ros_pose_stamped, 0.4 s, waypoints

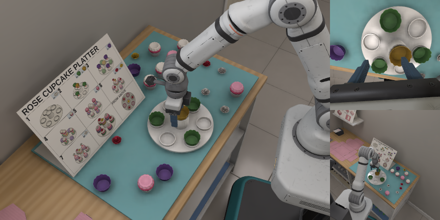R 523 60 135, -4 -1 -100, 7 -100 1, 73. Camera 325 736 1096, 20 -56 -80, -95 -32 -1
pose: {position: {x: 0.5230, y: 0.0603, z: 0.1353}, orientation: {x: 0.999, y: 0.032, z: -0.023, w: 0.005}}
gripper: {position: 0.0728}

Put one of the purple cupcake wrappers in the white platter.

pose: {position: {x: 0.5217, y: 0.1692, z: 0.1227}, orientation: {x: 0.983, y: 0.152, z: -0.098, w: 0.020}}
